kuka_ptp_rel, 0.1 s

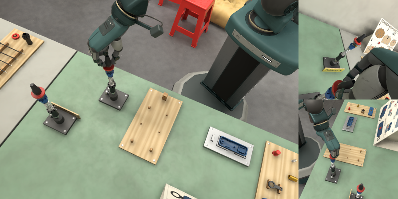R joints 18 23 96 25 0, 645 -172 223, 0 0 -100, 95 -31 0, 6, tips 16 32 125, 15 61 125, 7 44 70. Torso joints 587. Camera 831 161 718, -35 -30 -89, -75 66 7

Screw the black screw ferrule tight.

GRIP(11.5)
SET_thumb({thumb_x -0.2, thumb_y -1.7, thumb_z 0.0})
SET_index({index_x -0.2, index_y 1.6, index_z 0.0})
